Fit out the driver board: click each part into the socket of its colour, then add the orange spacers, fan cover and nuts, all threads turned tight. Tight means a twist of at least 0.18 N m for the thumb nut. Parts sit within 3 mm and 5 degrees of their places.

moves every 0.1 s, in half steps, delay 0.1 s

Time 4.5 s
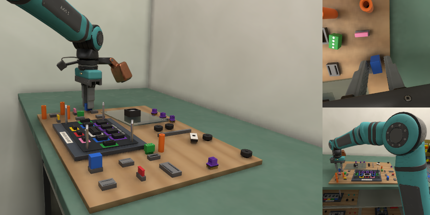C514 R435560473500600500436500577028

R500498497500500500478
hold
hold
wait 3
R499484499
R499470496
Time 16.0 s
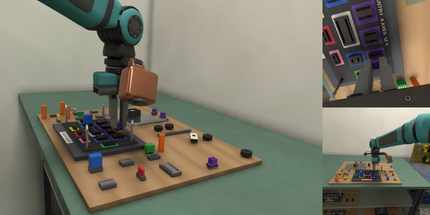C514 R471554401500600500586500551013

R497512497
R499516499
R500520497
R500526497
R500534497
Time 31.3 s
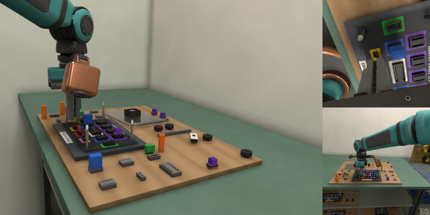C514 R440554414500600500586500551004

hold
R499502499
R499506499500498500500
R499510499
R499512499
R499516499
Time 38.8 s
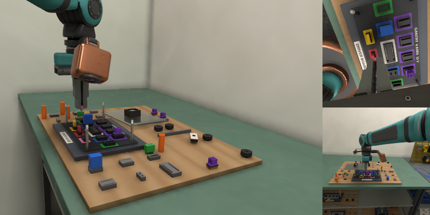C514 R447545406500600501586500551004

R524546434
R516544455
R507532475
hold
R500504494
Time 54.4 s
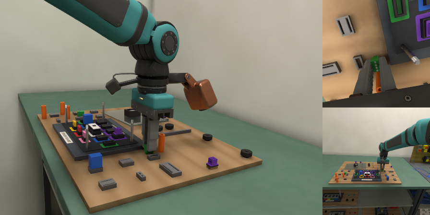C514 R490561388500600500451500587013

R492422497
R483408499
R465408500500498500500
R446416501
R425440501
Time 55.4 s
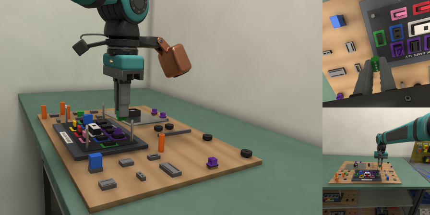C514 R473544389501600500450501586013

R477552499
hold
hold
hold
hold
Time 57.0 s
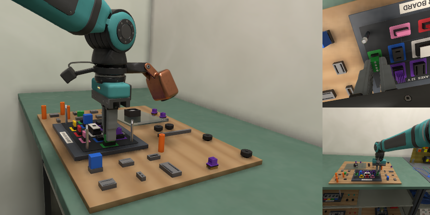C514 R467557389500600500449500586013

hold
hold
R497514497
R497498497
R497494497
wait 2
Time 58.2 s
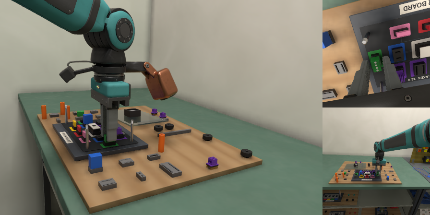C514 R467556389500600500449501586024

R500452492
R498442480501500501505
R495440462
R493448442
R491464422
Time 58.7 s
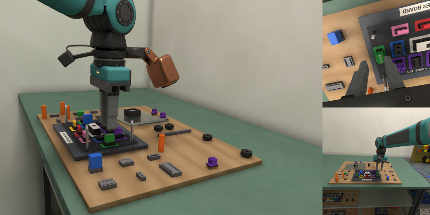C514 R467547386500600500449500586029

R490482406499498499500
R490510406
R491532416
R493550436
R495554456500500500500
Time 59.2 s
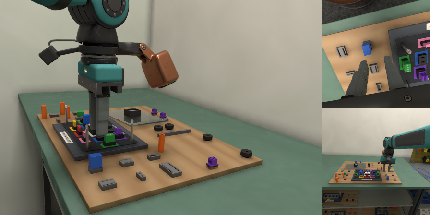C514 R465547369500600500448500586029

R497540476
hold
hold
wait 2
R499508499
R497518497
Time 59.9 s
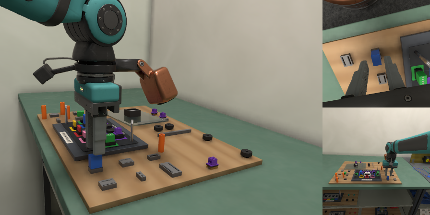C514 R465554365500600500448500586029

R497528497
R497530500500502500500
R497524500
R497516500
R499508499
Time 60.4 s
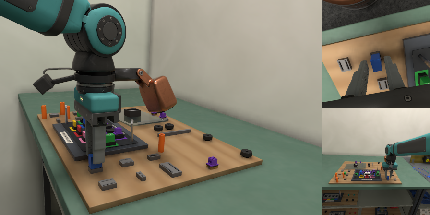C514 R465558365500600500449500586029

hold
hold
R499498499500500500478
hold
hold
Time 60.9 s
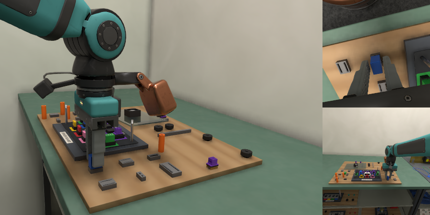C514 R465560365500600500449500586016

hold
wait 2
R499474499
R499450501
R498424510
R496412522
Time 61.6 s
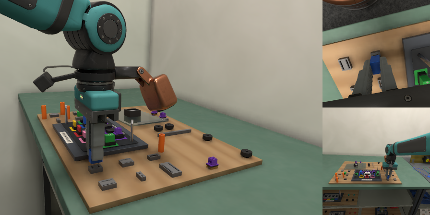C514 R465556365500600500449500586015

R494410549
R490420575
R486444603
R485474620
R485512623
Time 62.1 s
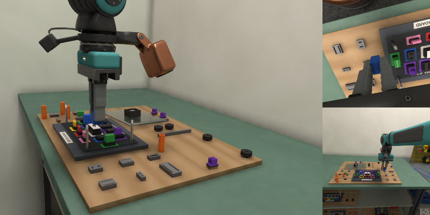C514 R464540377500600499449501586014

R485546611
R488566584
R491572555
R495552529
hold
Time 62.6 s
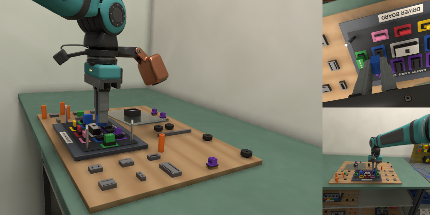C514 R461550396500600499449501586014

hold
R499498499501500499500
hold
hold
R499502496
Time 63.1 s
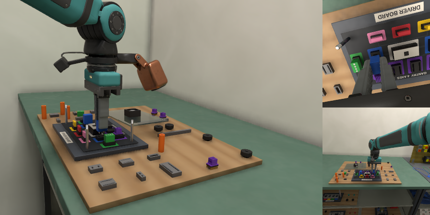C514 R461552397500600500449500586014

R499508496
R499512496
R499514499
R499516499
R499520499
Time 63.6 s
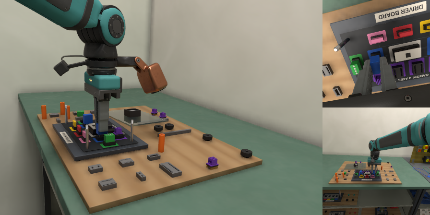C514 R461554397500600500449500586014

R499526499
R499532499
R499532499
R499532499
hold
R499534499
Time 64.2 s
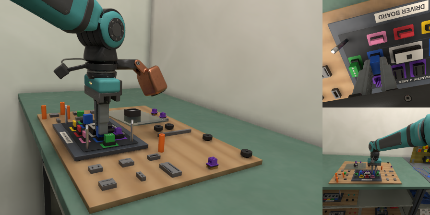C514 R461556397500600500449500586014

hold
hold
R499514499
R499498499
R497494497
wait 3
R499496499500500500510
R499494499
R499478499
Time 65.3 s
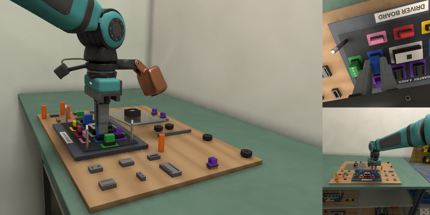C514 R461556397500600500449500586023

R500460497
R507446493
R519444488
R543450482
R566460472
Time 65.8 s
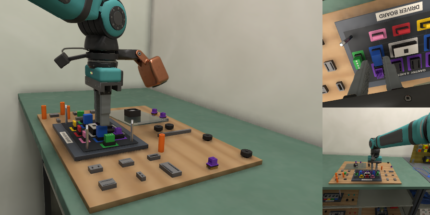C514 R462549397500600500449500586024

R594474463
R614488452500502500500
R627502449
R632512446
R634522445
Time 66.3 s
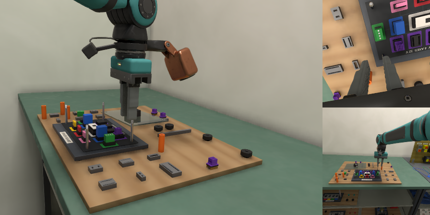C514 R480544390499600500450500586024

R637528445499502499500
R637532445
R632536446
R620536450500502497500
R602536458
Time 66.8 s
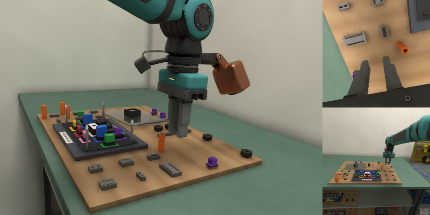C514 R507550379499600500451500587024

R575530469
R550524478
R526516487
hold
hold
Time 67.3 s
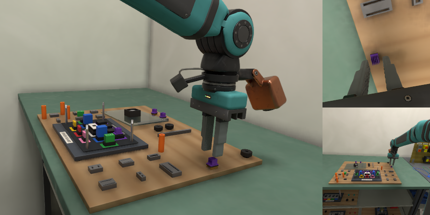C514 R523556373500600500451500587024

hold
R500504500
R500512500
R501520499
R500522497
R500518497
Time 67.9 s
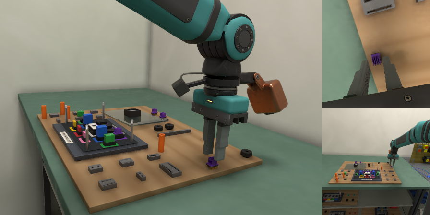C514 R523558373500600500451500587024

R499512499
hold
hold
hold
R499498499500502500476
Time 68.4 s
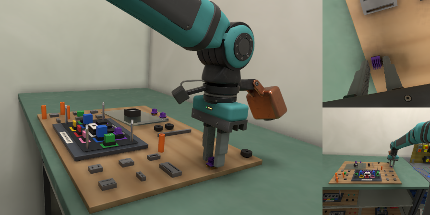C514 R524561373500600500451500587024

hold
hold
hold
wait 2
R499488499
R497480500
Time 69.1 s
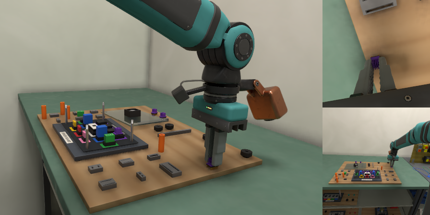C514 R524561373500600500452500588012

R491466502
R481458509
R464450520500498500500
R446448533
R422446548
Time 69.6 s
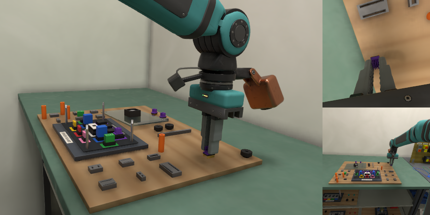C514 R520555375500600500452500587012

R403446560
R387446569501498501500
R378450574
R375456577501498501500
R375464577501498501500
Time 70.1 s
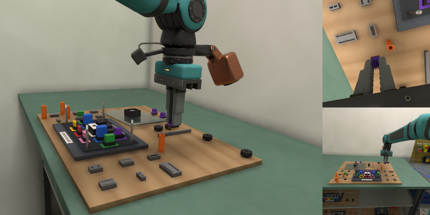C514 R501544388500600500450501587012

R375476577
R377490576501498501500
R384508572
R394526565
R416540553
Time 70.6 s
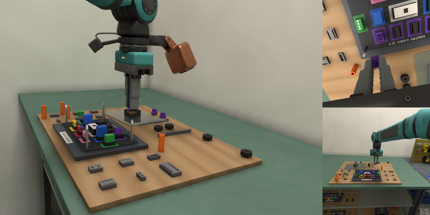C514 R476542403501600500449501586012

R435550541
R458554525
R477550513
R489536502
R496518498
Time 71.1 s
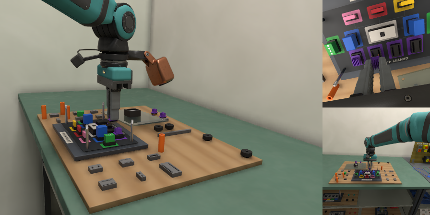C514 R466552410500600500449500586012

hold
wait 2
R499502499500498500500
R499506499
R499512499
R499512496
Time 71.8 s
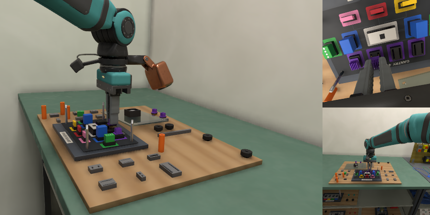C514 R466554410500600500449500586012

R499516496
R499520499
R499526499
R499532499
R499534499
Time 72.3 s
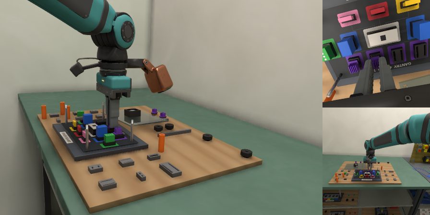C514 R466556410500600500449500586012

R499532499
R499534499
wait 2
R499514499
R499498499
R499494499
hold
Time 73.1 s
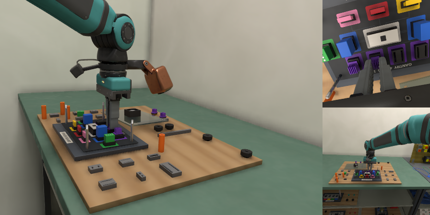C514 R466557410500600500449500586012

hold
hold
R499494499500500500510
hold
R499484499
R500472500
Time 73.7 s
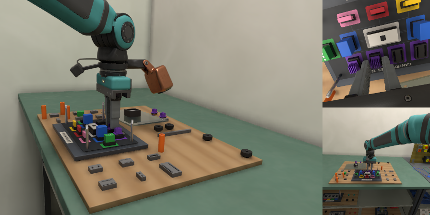C514 R466556410500600500449500586022

R504466504
R509468513500498500504
R520478531500494500500
R532486549500492500500
R547494571500488500500
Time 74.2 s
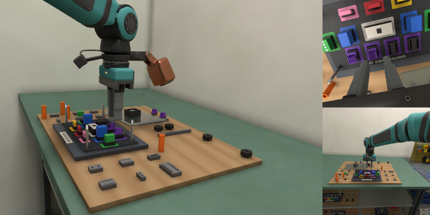C514 R468551413500600500447500585026

R560500589500484500500
R571504603500480500500
R576508612501478499500
R579510618501476499500
R578512621501476499500
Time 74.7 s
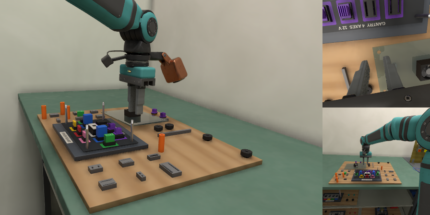C514 R480552432500600499437500578026

R577512616501478499500
R572514611500480500500
R563512595500484500500
R551512579500486500500
R537510555501490499500
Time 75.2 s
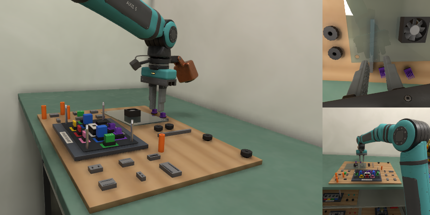C514 R495555455500600499427501568026

R524508535
R513502518503496500500
hold
R501498501
hold
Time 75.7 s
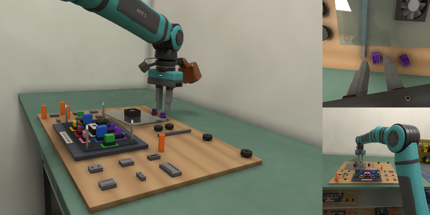C514 R500557461500600500424500565026

hold
R499504499
R499512499
R499520499
R499522499
R499516499
